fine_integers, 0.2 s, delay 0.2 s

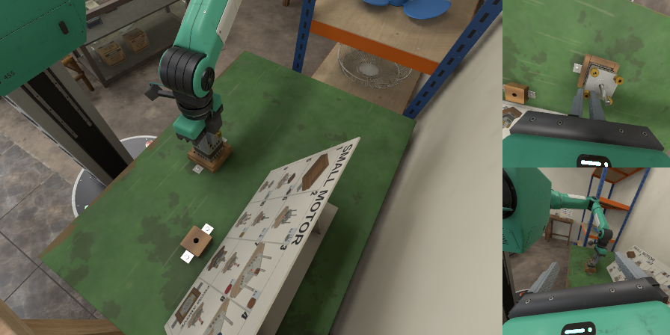R 323 -309 329, 14 99 -7, 90 -10 42, 110. L 510 72 99, 1 0 -100, -10 99 0, 12. Base. Camera 795 -177 617, -27 42 -87, 84 54 0
32339,-30939,32913,-11469,-15365,-15737,11000,50978,7193,9950,-1592,31242,8,1217,0,0,0

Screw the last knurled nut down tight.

32320,-30943,32912,-11474,-15360,-15732,11000,50965,7162,9970,-2395,31212,86,0,-15,-2,-2
